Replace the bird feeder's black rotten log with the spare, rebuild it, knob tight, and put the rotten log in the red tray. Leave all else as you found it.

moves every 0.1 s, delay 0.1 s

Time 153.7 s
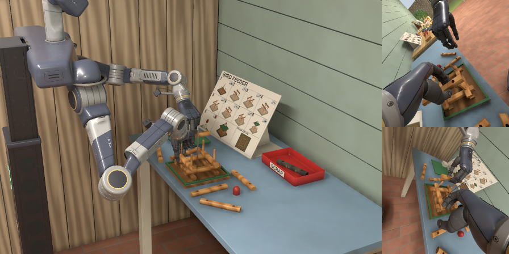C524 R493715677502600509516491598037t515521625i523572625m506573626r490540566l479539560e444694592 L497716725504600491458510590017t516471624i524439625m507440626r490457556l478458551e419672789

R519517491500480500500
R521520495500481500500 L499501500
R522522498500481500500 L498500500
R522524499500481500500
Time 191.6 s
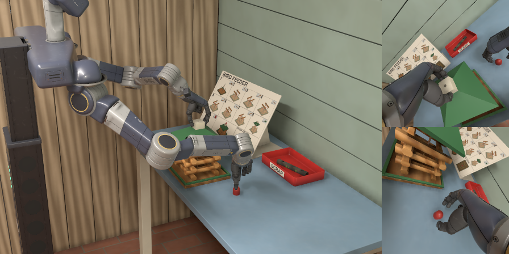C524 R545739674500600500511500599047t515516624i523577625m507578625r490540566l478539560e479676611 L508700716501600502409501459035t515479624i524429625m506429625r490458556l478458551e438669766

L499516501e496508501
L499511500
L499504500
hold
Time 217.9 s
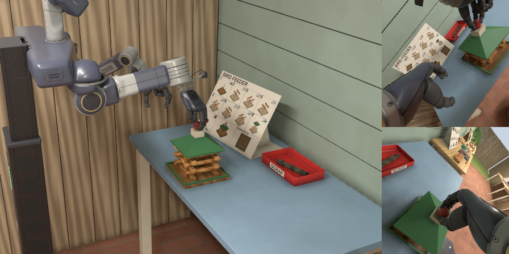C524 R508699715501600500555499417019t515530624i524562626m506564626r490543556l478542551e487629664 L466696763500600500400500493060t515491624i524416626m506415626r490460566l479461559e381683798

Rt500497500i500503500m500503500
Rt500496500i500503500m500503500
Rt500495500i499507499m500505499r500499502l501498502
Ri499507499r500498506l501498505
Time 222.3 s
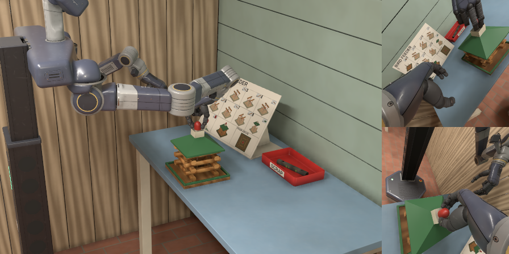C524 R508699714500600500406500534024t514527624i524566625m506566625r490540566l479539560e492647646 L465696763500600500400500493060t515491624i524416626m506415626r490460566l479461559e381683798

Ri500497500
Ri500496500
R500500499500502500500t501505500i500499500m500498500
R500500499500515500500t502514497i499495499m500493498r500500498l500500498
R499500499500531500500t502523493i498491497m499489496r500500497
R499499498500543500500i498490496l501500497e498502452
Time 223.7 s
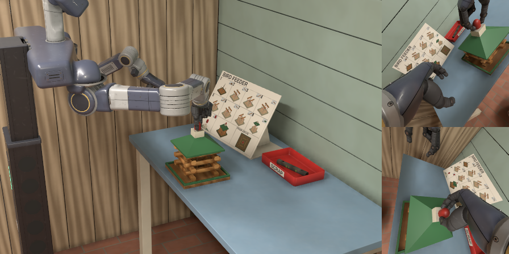C524 R508699715500600500519500598019t514530624i523564625m505565625r491540559l479539554e488632614 L466696763500600500400500493060t515491624i524416626m506415626r490460566l479461559e381683798

R498499499500530500500t503520493r499501499l500501498e500489510
R498499499499531500500e504502512
R499499500499535499500
R499499500500538499500r500501499l500501499
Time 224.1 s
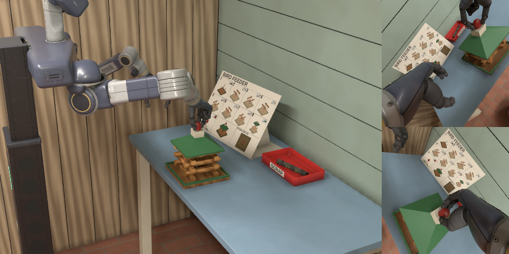C524 R508699714499600500561501579019t514530623i523564625m505565625r490540557l479540552e487624618 L466696763500600500400500493060t515491624i524416626m506415626r490460566l479461559e381683798

R499499500500543499500e507497535
R499499500499548499500
R500499500499552499500r500502499l500501500e505502553
R500499500499553500500e501503556
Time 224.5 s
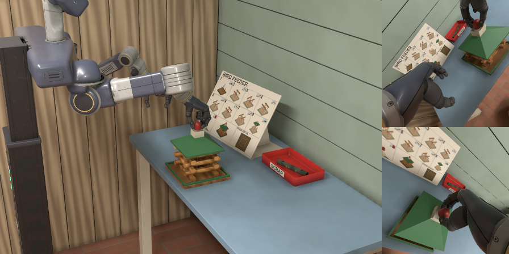C524 R508699715500600501599500517019t514530623i523564625m505565625r490541557l478541551e490624638 L466696763500600500400500493060t515491624i524416626m506415626r490460566l479461559e381683798

R499499500499553500500
R499499500499553500500
R499499499499549500500e495515542
R499499499498543500500e492506536
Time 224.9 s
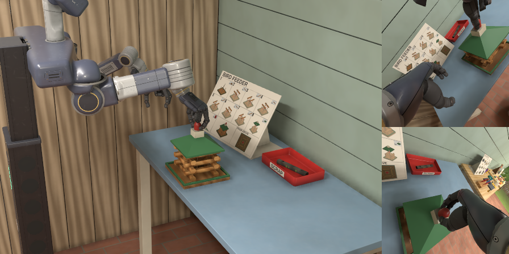C524 R508699715500600501581500442019t514530623i523564625m505564625r490543556l478542551e489629657 L466696763500600500400500493060t515491624i524416626m506415626r490460566l479461559e381683798

R499499499499530500500e492498527
R498498499499513500500
R498498499500503500500t502516495i499489497m500492497
Rt502514496i499490497m501493497
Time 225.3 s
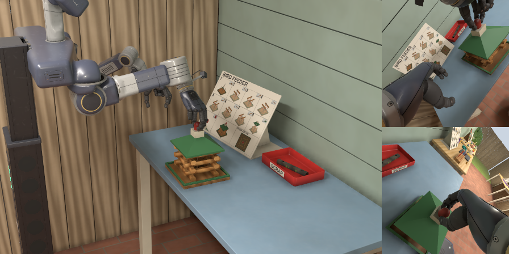C524 R508699715500600499556499417019t515530624i523564625m505564625r490543556l478542551e487628663 L466696763500600500400500493060t515491624i524416626m506415626r490460566l479461559e381683798

Rt502515495m500492497
Rt501508498i499495499m500496499
Rt499500500i499500500m499500500
R499499499t500498500i499502500m500501500
Rt500497500i500503500m500503500
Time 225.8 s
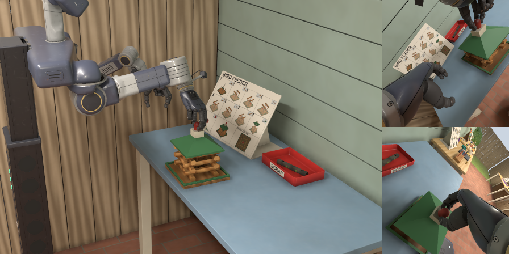C524 R508699715500600500556500417023t514528624i523566626m505566625r490543556l478542551e487628663 L465696763500600500400500493060t515491624i524416626m506415626r490460566l479461559e381683798

Rt500497500i500503500m500504500
Rt500496500i500504500m500504500r500499502l500499502
Rt500496500r500499504
Rr500497505l501498506
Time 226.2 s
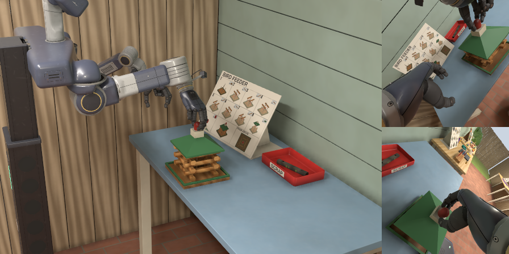C524 R508699715500600500556500417031t514524624i523570625m505570625r490542558l478541552e487628663 L465696763500600500400500493060t515491624i524416626m506415626r490460566l479461559e381683798

Rm501501500r500499506l500499503
Rl501498504
Rt501499501r500500504l501499503
Rl501499503
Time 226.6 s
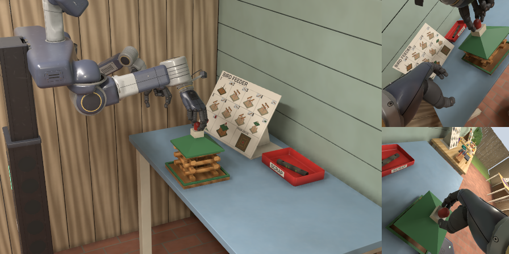C524 R508699715500600500556500417033t514523624i523571625m506571625r490541563l478539557e487628663 L465696763500600500400500493060t515491624i524416626m506415626r490460566l479461559e381683798

R499499499500490500500r500500502
R499499499500474500500l500500501
R499499498500460500500e504486474
R499499498500452500500
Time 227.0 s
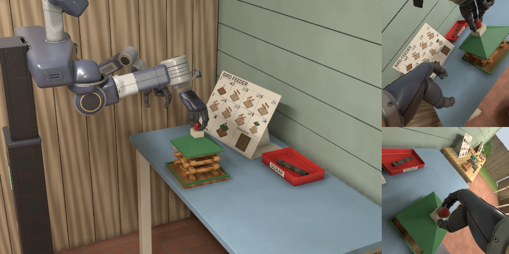C524 R508699715500600499575499434034t515522625i523571625m506571625r490540566l479539559e488627660 L465696763500600500400500493060t515491624i524416626m506415626r490460566l479461559e381683798

R499499498500449500500e503485459
R499500498501448500500
R499500498501448501500e499493450
R499499498500449501500
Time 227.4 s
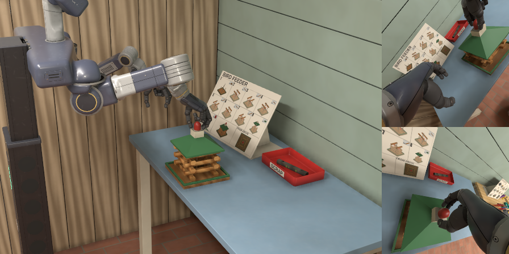C524 R508699715500600499600500506034t515522625i523571625m506571625r490540566l479539559e489621643 L465696763500600500400500493060t515491624i524416626m506415626r490460566l479461559e381683798

R499499498500452500500e495500455
R499499498501457500500
R500499498501461501500
R501499499501465501500e497510478
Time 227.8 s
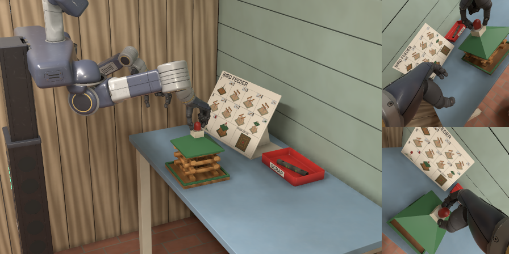C524 R507699714500600498572501569034t515522625i523571625m506571625r490540566l479539559e488620624 L465696763500600500400500493060t515491624i524416626m506415626r490460566l479461559e381683798

R501499500501467500500
R501499500501468500500
R500500499501467500500
R500500498500465500500
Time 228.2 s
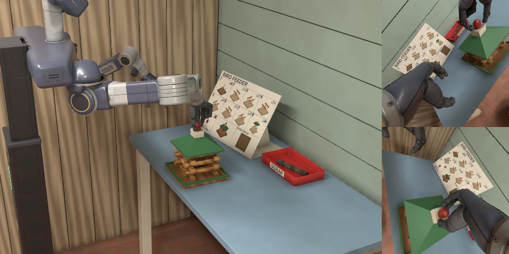C524 R508699714500600499524500597034t515522625i523571625m506571625r490540566l479539559e487632614 L466696763500600500400500493060t515491624i524416626m506415626r490460566l479461559e381683798

R500499499500464500500
R500499500500460500500
R500500500500454500500e509526532
R499501500500450500500
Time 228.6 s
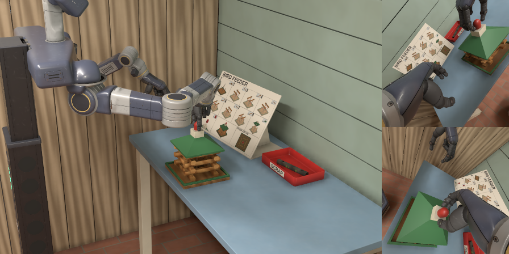C524 R508699714500600499464500593034t515522625i523571625m506571625r490540566l479539559e490647621 L466696763500600500400500493060t515491624i524416626m506415626r490460566l479461559e381683798

R499500500500448500500e508505551
R500500500500451499500
R500499500500457499500
R499499499499470499500
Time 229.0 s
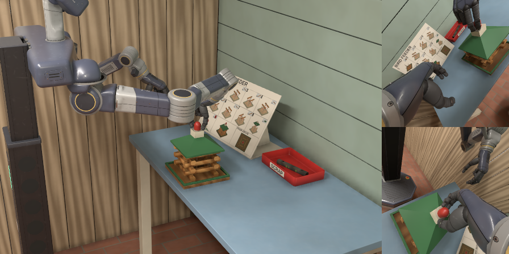C524 R508699714500600501415499553034t515522625i523571625m506571625r490540566l479539559e492648636 L466696763500600500400500493060t515491624i524416626m506415626r490460566l479461559e381683798

R499498499499487499500
R500499499499497499500
Re500494504
hold
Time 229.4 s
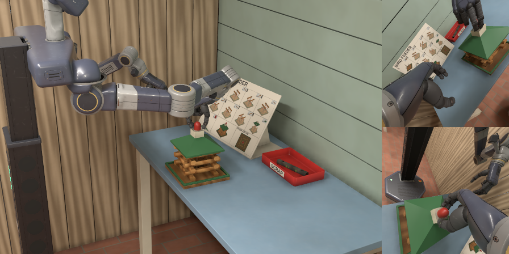C524 R508699714500600500406500535034t515522625i523571625m506571625r490540566l479539559e492647646 L465696763500600500400500493060t515491624i524416626m506415626r490460566l479461559e381683798

hold
R499499499t500502500i500499500m500499500
R498499498t500506500i500495500m500495500
R498500498
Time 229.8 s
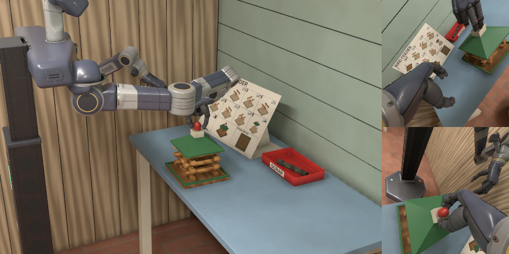C524 R508699714500600500406500535031t515524625i523570625m506570625r490540566l479539559e492646646 L466696763500600500400500493060t515491624i524416626m506415626r490460566l479461559e381683798

Rt500506500i500495500m500495500
Rt500505500i500495500m500495500
Rt500500499i500495500m500494500
Rt500505498i500498499m500497499
Rt501515496i499494498m499494497r500500498l500501498
